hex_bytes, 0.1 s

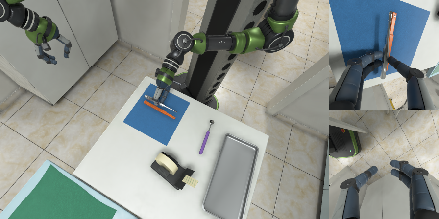R -359 527 472, 0 100 0, -87 0 -50, 29, tips 0 -23 145, 12 22 146, -12 22 146. L 18 635 358, -19 92 -35, -44 -40 -81, 10, tips 0 16 145, 12 -11 146, -12 -11 147. Base. Camera 669, 6 89 45, 100 -7 0

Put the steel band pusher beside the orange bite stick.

800800800800800800C558008008008008008008008008008047F681F800800800FFF800800800800800800800800800800800800
